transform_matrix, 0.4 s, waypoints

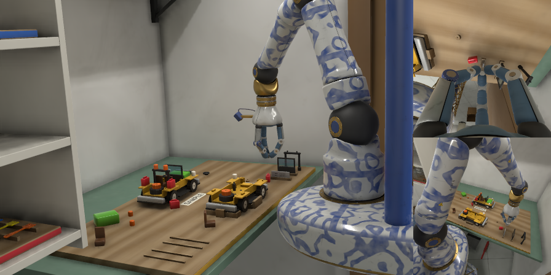R 374 -257 98, 1 0 -100, -36 -93 0, 7, tips 0 -12 146, 11 6 146, -9 5 146. Base. Camera -203 1212 471, 46 -86 -20, -89 -46 -6
matrix: 0.931 -0.364 0.006 0.374 -0.364 -0.931 -0.004 -0.257 0.007 0.002 -1.000 0.098; gripper: 0.007; thumb: 0.000 -0.012 0.146; index: 0.011 0.006 0.146; middle: -0.009 0.005 0.146
base: 0.000 0.000 0.000

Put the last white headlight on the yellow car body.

matrix: 0.928 -0.372 0.001 0.338 -0.372 -0.928 0.007 -0.134 -0.002 -0.007 -1.000 0.095; gripper: 0.000; thumb: 0.000 -0.004 0.142; index: 0.002 0.001 0.141; middle: 0.000 -0.001 0.141
